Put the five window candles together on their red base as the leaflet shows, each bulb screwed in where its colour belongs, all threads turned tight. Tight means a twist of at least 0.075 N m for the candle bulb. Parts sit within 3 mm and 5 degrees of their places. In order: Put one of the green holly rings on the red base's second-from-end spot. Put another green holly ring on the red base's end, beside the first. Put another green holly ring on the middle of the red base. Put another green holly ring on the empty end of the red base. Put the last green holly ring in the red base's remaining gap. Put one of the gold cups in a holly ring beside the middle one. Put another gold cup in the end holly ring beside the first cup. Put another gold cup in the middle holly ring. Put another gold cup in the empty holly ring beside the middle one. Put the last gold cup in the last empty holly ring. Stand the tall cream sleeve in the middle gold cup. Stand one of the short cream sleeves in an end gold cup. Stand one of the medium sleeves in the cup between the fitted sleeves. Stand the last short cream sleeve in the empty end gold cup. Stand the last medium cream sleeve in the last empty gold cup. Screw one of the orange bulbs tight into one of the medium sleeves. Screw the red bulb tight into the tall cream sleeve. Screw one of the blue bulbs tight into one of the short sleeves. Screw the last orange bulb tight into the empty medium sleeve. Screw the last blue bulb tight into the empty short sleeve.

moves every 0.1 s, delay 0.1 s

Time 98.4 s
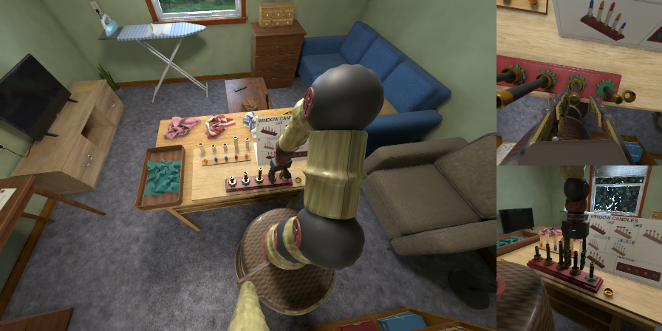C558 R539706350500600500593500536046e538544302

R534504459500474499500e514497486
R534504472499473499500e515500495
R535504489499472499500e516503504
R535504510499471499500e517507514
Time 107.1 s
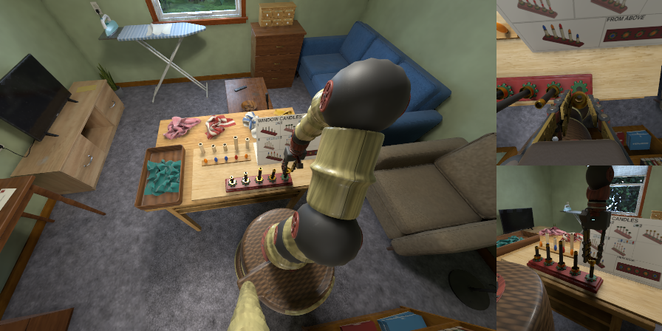C558 R554697360500600499599500513034e543542301

R501500500
R499499500
hold
R499499498
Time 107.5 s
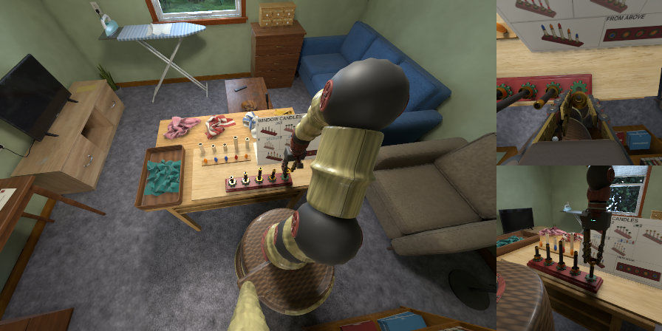C558 R554697360500600499599500513034e543542301

R500501498
R500501498
hold
hold
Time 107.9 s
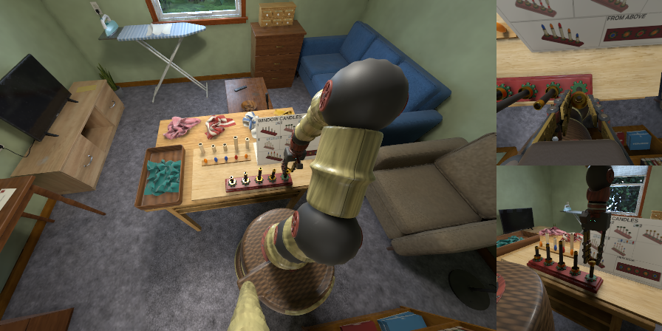C558 R554698360500600499599500513034e543542301

hold
R500503499
R500507499
R500506498
hold
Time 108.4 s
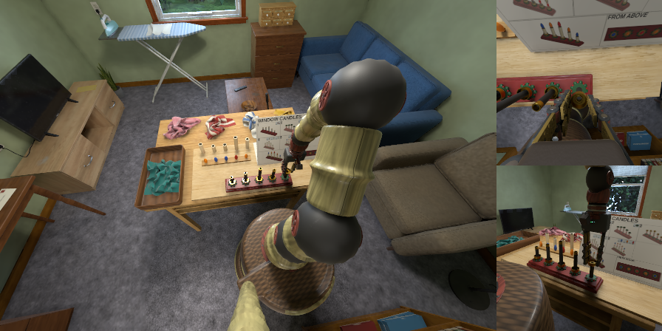C558 R554699360500600499599500513034e543543303

hold
R500508499
R500517499
R500524498
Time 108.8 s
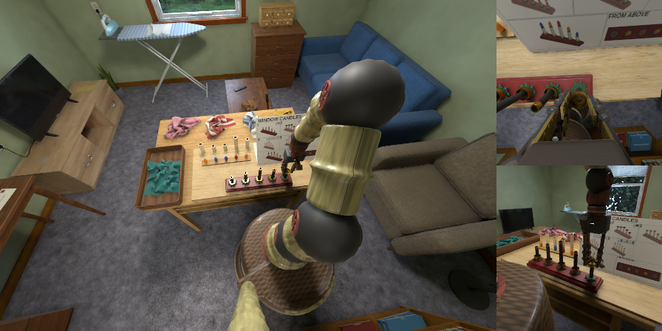C558 R554701360500600500599500513034e543544304

R499524498
R499520498
R500515498500500500511
R500507498
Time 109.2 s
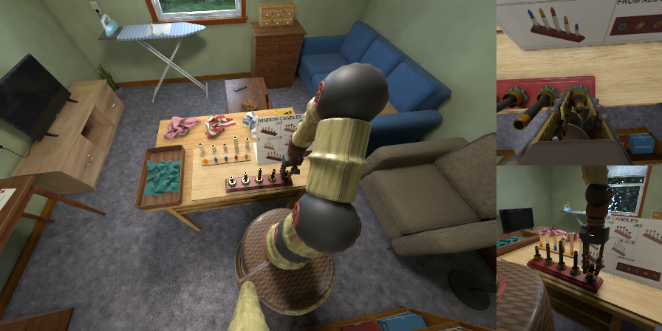C558 R553711359500600499599500513034e544549311

hold
hold
hold
hold
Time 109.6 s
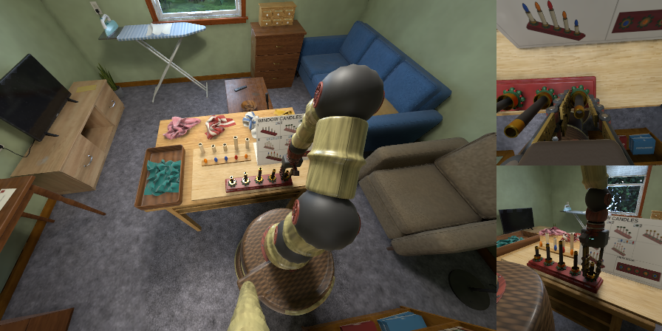C558 R554713359500600499599500513039e545550313

hold
hold
R499486499
R499471499
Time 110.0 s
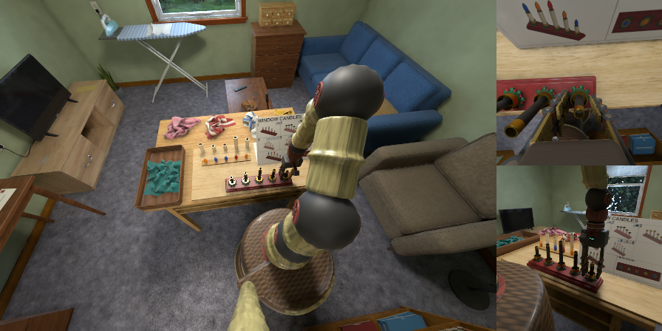C558 R554713359500600499599500513045e545550313

R500455500501500500500
R498449499501500500496
R492451505
R484460512
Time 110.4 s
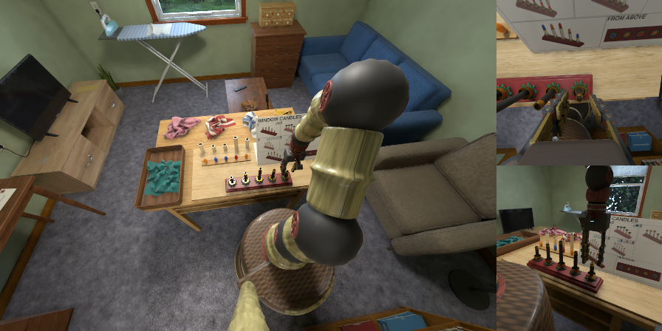C558 R553695360500600500599500513045e543542301

R473471522
R464478529
R458482533
R456483534
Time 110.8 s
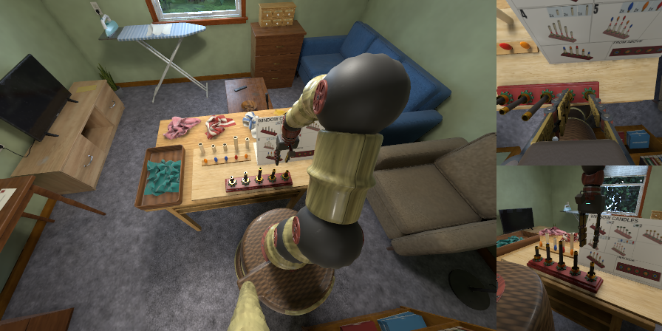C558 R541684369501600500599499513041e538539297

R455483535
R455483535
R455486536
R454491536
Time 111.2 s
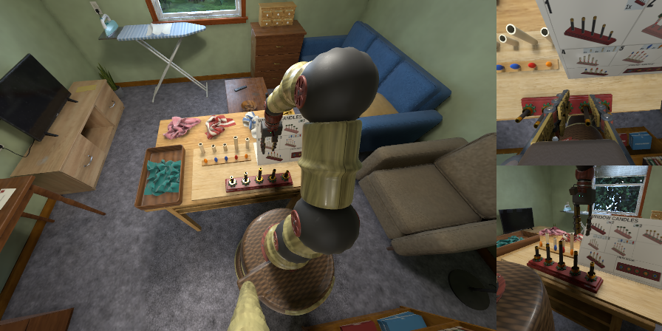C558 R524678383501600499599499513041e532540303

R454499536
R454505536
R455509536
R455510536
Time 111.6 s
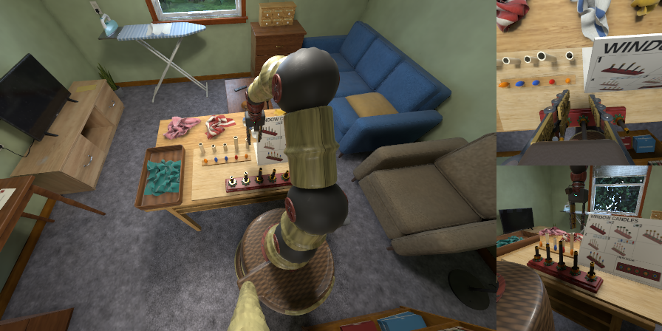C558 R505678398501600499599499513041e525545315

R455510536
R457510534
R462510529
R470508524501500502500
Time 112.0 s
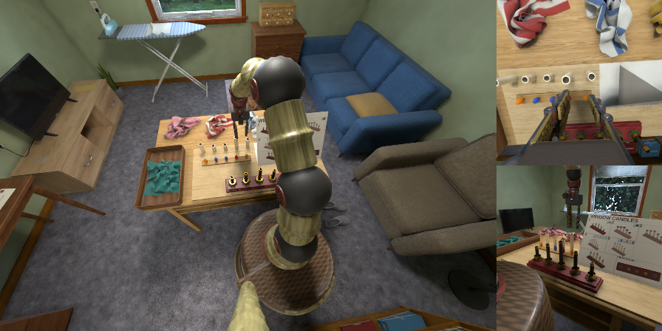C559 R487683412501600499599499513041e516554327

R481509515
R491511508
R497508502
hold
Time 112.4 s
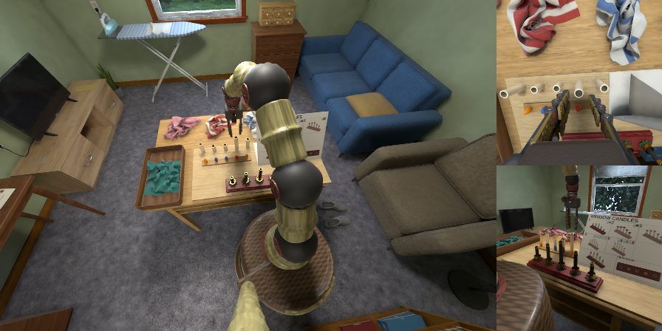C559 R480688417500600499599500513041e511560334

hold
hold
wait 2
R501499500
R502499500
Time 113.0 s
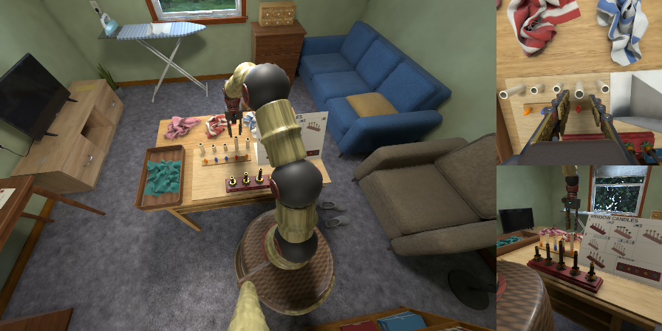C559 R480688418499600500599501513041e511561334

hold
hold
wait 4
R500509499
R500520499
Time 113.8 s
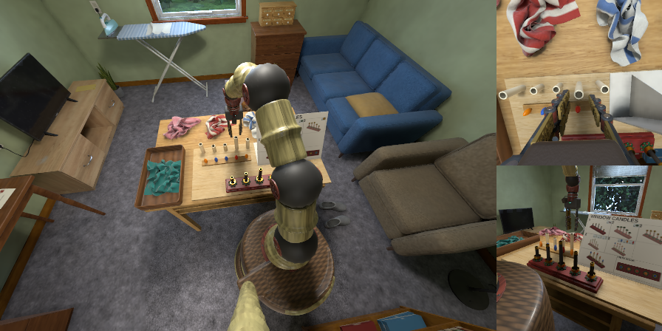C559 R480688418499600500599501513041e511561334

R500529499
R501529500
R501525499
R501519498
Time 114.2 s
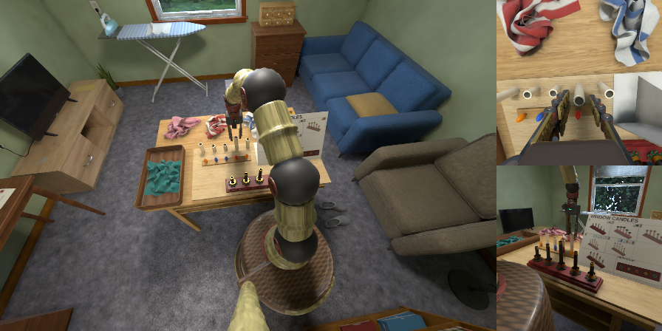C559 R480698418500600499599501513041e510566338

R501510498
hold
hold
R500498499500500500472
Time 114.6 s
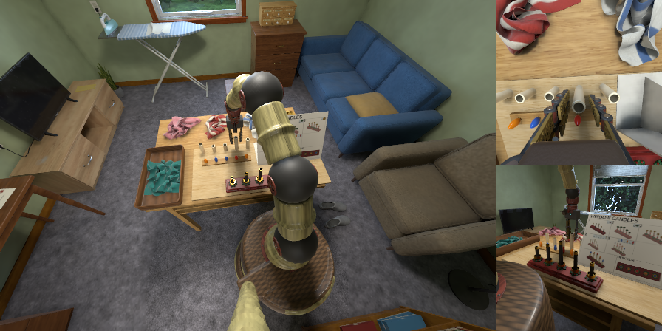C559 R480704418499600500599501513041e509569340

hold
hold
hold
hold
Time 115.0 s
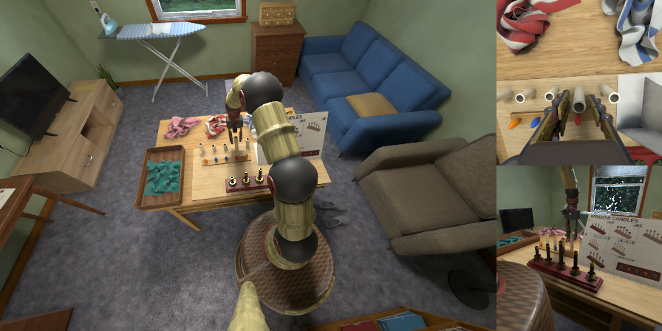C559 R480704418499600499599501513039e509569340

hold
hold
hold
hold
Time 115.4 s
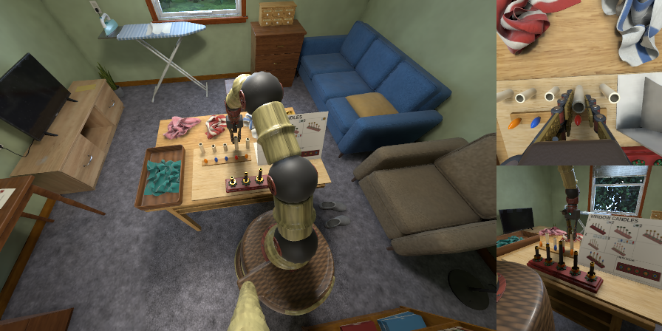C559 R480704418499600499599501513023e509569340

hold
R501488499
R501478499
R502469499
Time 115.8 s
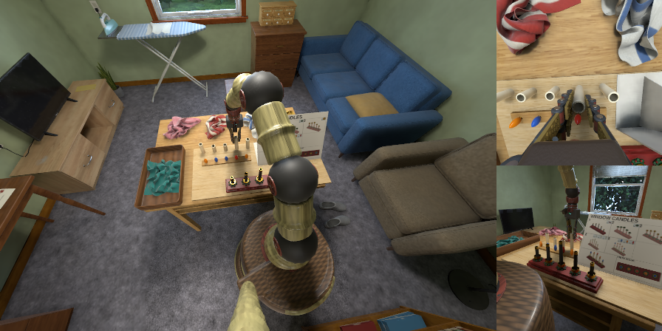C559 R480702417499600500599501513023e509568339

R503469495
R507469488
R512471479
R519473469
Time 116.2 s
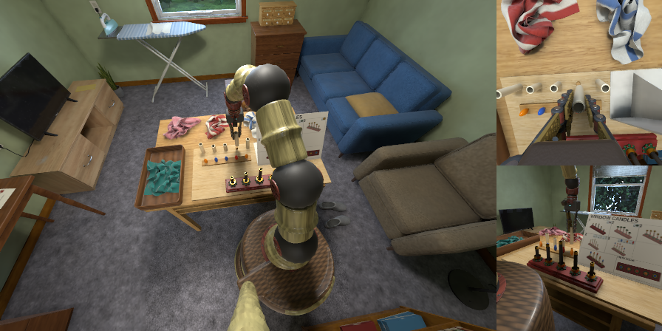C559 R482690415499600500599501513023e511561334

R523473463
R525473459
R525473458
R525472458
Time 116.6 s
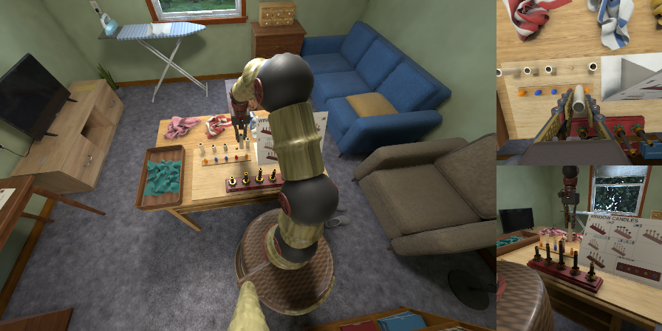C558 R491680400499600501599501513023e517550321

R525472458499500499500
R526473458
R526473458
R525473458
